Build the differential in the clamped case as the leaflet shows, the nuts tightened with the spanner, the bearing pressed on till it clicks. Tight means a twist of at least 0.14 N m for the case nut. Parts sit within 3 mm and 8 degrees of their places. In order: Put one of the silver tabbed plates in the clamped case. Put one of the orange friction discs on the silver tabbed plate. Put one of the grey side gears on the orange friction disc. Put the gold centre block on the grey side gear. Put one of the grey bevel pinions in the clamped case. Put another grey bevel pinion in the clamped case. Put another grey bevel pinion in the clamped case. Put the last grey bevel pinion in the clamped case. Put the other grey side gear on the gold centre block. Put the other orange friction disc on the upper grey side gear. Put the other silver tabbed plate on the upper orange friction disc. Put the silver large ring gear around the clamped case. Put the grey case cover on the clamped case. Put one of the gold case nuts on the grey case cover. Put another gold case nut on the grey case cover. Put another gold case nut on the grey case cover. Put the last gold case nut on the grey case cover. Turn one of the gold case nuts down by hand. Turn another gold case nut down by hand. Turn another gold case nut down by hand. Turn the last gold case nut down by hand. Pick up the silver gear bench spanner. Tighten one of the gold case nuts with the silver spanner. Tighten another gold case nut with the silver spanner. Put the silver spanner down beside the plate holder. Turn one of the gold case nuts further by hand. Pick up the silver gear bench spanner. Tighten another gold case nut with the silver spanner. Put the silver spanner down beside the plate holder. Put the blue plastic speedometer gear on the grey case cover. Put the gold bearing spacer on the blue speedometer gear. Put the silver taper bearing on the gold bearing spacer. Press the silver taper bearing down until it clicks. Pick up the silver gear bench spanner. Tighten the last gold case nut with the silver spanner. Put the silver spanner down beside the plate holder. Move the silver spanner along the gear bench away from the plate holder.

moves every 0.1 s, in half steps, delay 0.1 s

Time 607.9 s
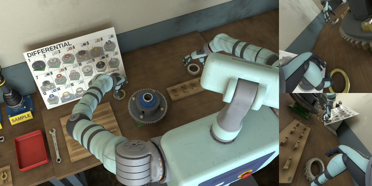C558 R567780468498600500401498516081t513491604i518584606m504588606e631711412 L472787439503600504443505418008t514476591i515445591m505464562e443716354

L501524501
L501522499
L500516497
L500506497
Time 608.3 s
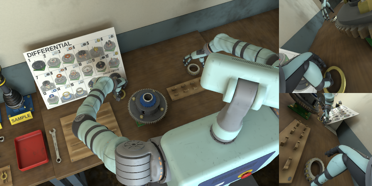C558 R567780468498600500401498516081t513491604i518584606m504588606e631711412 L473793439503600504443505418008t514476590i515445591m505464562e446719354

Lt500501501
hold
hold
Lt501496502i500504501
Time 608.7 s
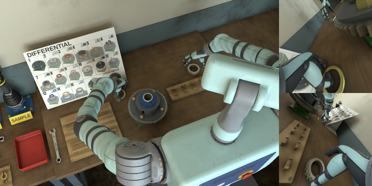C558 R567780468498600500401498516081t513491604i518584606m504588606e631711412 L473793439503600504443505418008t514475589i515445591m505464562e446719355

Lt500496501
Li500504500
Li500505500
hold
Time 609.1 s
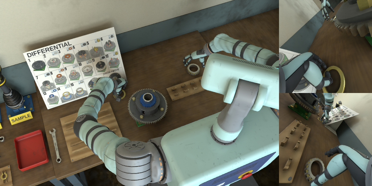C558 R567780468498600500401498516081t513491604i518584606m504588606e631711412 L473793439503600504443505418002t514472589i515450591m505464562e446719355

Li500504501
Lt500499501i500504501
Lt500498501i500504501
Lt500502501i500504501
Lt501499499i500501499
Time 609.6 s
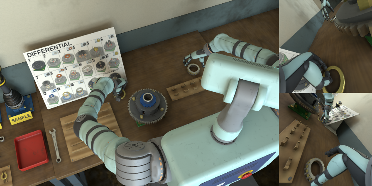C558 R567780468498600500401498516081t513491604i518584606m504588606e631711412 L473793440503600504443505418000t514471590i516454591m505464562e446719355

Lt501495498i501503498m500500498
Lt501492497i501505497m500500497
Lt501493498
Lm500500497
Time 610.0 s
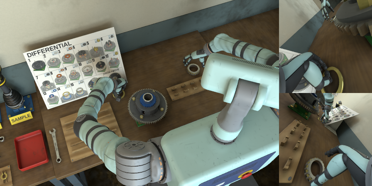C558 R567780468498600500401498516081t513491604i518584606m504588606e631711412 L473793439503600504443505418000t514471589i516455590m505464560e446719355

hold
Lm500500497
hold
L499498496
L499488496m500500498
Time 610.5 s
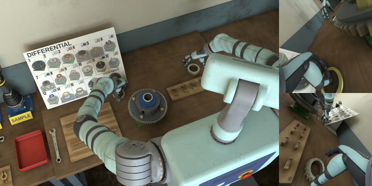C558 R567780468498600500401498516081t513491604i518584606m504588606e631711412 L473793439503600504443505418000t514470589i516455591m505464556e446719354

L500476497
L500468497t501492497i501507497m500500498
L499466496
L502468496
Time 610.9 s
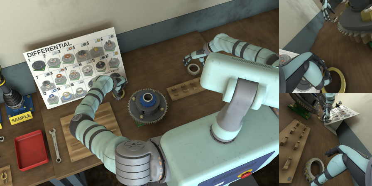C558 R567780468498600500401498516081t513491604i518584606m504588606e631711412 L472788439503600504443505418000t514470590i516455591m505463554e442716354

L500476497m500499499
L501488499
hold
hold
hold
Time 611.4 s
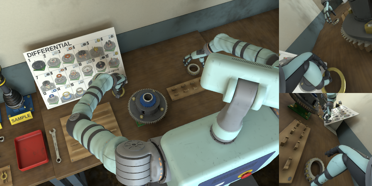C558 R567780468498600500401498516081t513491604i518584606m504588606e631711412 L473785439503600504443505418000t514470591i516455591m505463553e441714354

L503482495
L508466491
L515444484500500497500e471464494
L523424477500500494500
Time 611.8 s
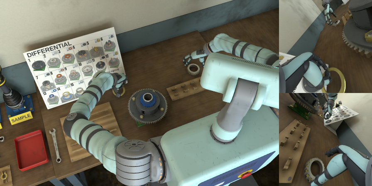C558 R567780468498600500401498516081t513491604i518584606m504588606e632711412 L474778438503600505443506418000t514470591i516455591m505463553e437710352

L528412472500500494500
L531406469499500493500
L537410464499502493500
L545416460500502492500
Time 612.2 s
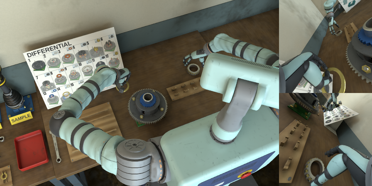C558 R567780468498600500401498516081t513491604i518584606m504588606e632711412 L481760431508600505443508418000t514470591i516455592m505463553e430699349

L549420456499502490500
L554428452499502490500
L561446442499500490500
L567466437499500487500
